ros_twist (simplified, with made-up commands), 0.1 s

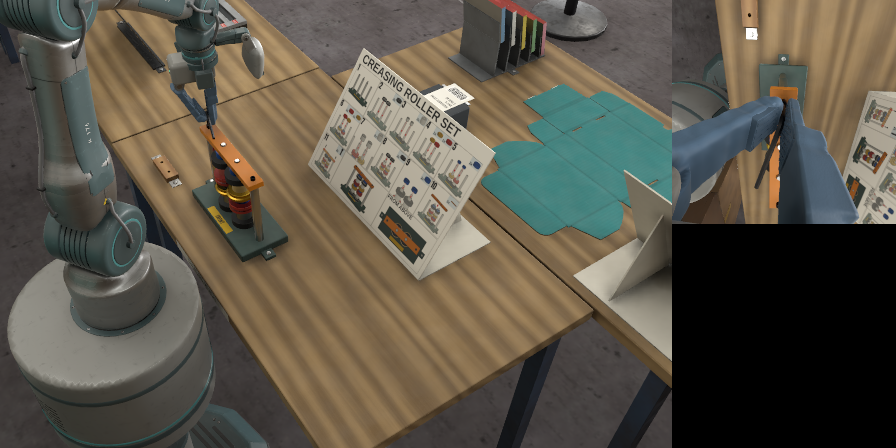R 379 155 216, 1 2 -100, 90 -44 0, 4. Base. Camera -264 -873 1111, 49 50 -71, 71 -70 0

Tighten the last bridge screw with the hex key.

twist: {linear: {x: 0.006, y: 0.002, z: -0.001}, angular: {x: 0.03, y: 0.04, z: 2.04}}
gripper: {position: 0.000}
cmd_vel: {linear: {x: 0.000, y: 0.000}, angular: {z: 0.00}}
